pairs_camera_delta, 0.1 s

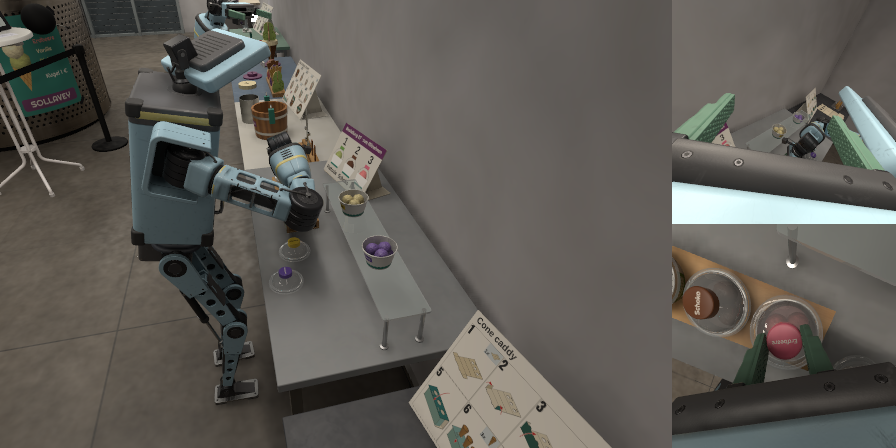R -136 -122 1525, 21 65 73, 76 37 -54, 38. L -283 -734 1499, 75 44 -49, -65 36 -67, 110. Base. Camera 915, 0 -82 -58

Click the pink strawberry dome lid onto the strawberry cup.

R: position x=-1 y=+9 z=+6 rotation rx=+0.1 ry=+0.1 rz=+0.0 grip=-6 | L: position x=+0 y=+0 z=+0 | base forward=+0 left=+0 turn_left=+0.0
